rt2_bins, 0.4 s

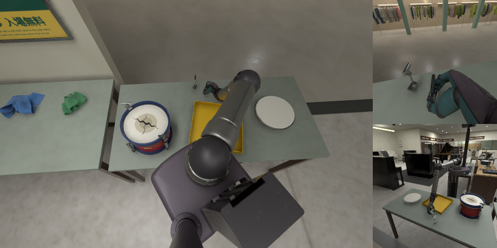R 550 -407 62, 52 33 -79, 52 -85 -2, 30, tips 15 23 124, 23 68 125, 6 69 125, -10 43 56, -22 42 51. Base. Head -33 63. Camera -5 116 1020, 37 -24 -90, -54 -84 0

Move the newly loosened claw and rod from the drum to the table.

0 128 128 107 128 128 128 213 128 128 128 128 128 128 128 128 128 128 128 128 128 128 128 128 128 128 128 128
